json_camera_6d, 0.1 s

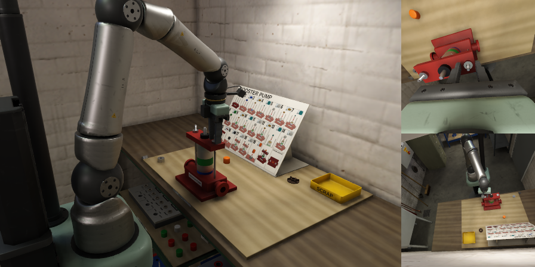R 48 14 1038, 1 94 35, 37 32 -87, 34. Base. Camera 597, -1 -94 -35
{"arm": {"position": [0.048, 0.014, 1.038], "rotation": [0.928, -0.139, 0.347, 0.373, 0.324, -0.869], "gripper": 0.034}, "base": [0.000, 0.000, 0.000]}

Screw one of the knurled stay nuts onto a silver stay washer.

{"arm": {"position": [0.042, -0.009, 1.035], "rotation": [0.928, -0.139, 0.347, 0.373, 0.324, -0.869], "gripper": 0.034}, "base": [0.000, 0.000, 0.000]}
